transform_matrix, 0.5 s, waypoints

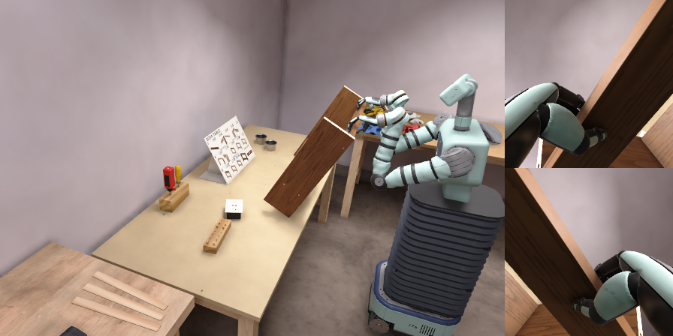R 504 -171 1185, 54 -20 -82, 84 3 54, 12, tips 12 26 103, 17 51 105, 2 51 105. L 503 168 1187, 54 20 -82, -84 3 -55, 12, tips 16 -27 103, 19 -51 105, 3 -52 105. Base. Camera 407 1737 1787, 30 -83 -47, -93 -36 4
right matrix: 0.083 0.840 0.537 0.504 0.979 0.031 -0.200 -0.171 -0.185 0.542 -0.820 1.185; gripper: 0.012; thumb: 0.012 0.026 0.103; index: 0.017 0.051 0.105; middle: 0.002 0.051 0.105
left matrix: 0.084 -0.836 0.542 0.503 -0.980 0.030 0.198 0.168 -0.182 -0.548 -0.816 1.187; gripper: 0.012; thumb: 0.016 -0.027 0.103; index: 0.019 -0.051 0.105; middle: 0.003 -0.052 0.105
base: 0.000 0.000 0.000

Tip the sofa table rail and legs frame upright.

right matrix: 0.077 0.847 0.526 0.498 0.979 0.035 -0.199 -0.170 -0.186 0.531 -0.827 1.196; gripper: 0.000; thumb: 0.016 0.067 0.078; index: 0.016 0.020 0.086; middle: 0.004 0.038 0.099
left matrix: 0.090 -0.849 0.521 0.495 -0.978 0.023 0.207 0.169 -0.188 -0.528 -0.828 1.198; gripper: 0.000; thumb: 0.020 -0.069 0.075; index: 0.015 -0.023 0.089; middle: 0.004 -0.038 0.098
